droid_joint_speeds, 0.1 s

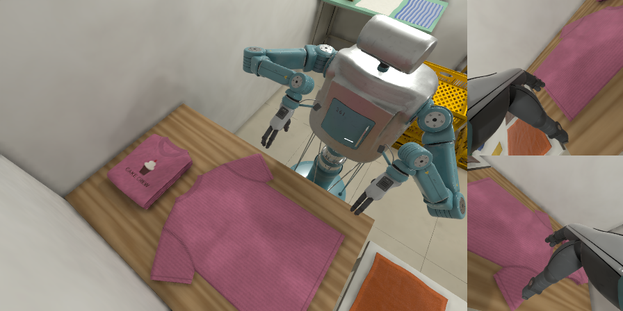R joints 99 41 -75 126 64 -98 80, 453 -132 1106, 0 0 -100, 100 0 0, 96, tips 15 -12 123, 21 106 124, 4 106 125. L joints 42 46 -18 144 48 -114 51, 399 246 1051, 0 0 -100, -100 0 0, 96, tips 15 12 123, 21 -106 124, 4 -106 125. Torso joints 320. Base. Camera 983 193 1864, -38 -41 -83, -74 68 0

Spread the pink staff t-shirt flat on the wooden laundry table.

[0.00, -0.03, -0.01, -0.03, -0.01, 0.00, 0.00, 0.00, 0.000, 0.000, 0.000, 0.000, 0.000, 0.000, 0.000, 0.000, 0.000, -0.03, 0.02, 0.03, -0.02, 0.01, 0.04, -0.03, 0.00, 0.000, 0.000, 0.000, 0.000, 0.000, 0.000, 0.000, 0.000, 0.000, 0.000, -0.167, -0.126, 0.45]
